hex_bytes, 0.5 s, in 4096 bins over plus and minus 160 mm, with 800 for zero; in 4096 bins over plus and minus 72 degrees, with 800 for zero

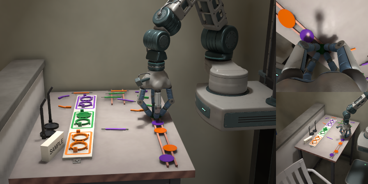R 63 469 1217, 0 100 0, -8 0 100, 23, tips 0 -21 157, 21 0 156, 0 21 157, -21 0 156. Base. Camera 494, 0 31 95, 100 0 0

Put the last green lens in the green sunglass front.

AAE7916EF7F4802741F2A800800800800800800800800800800800800800800800
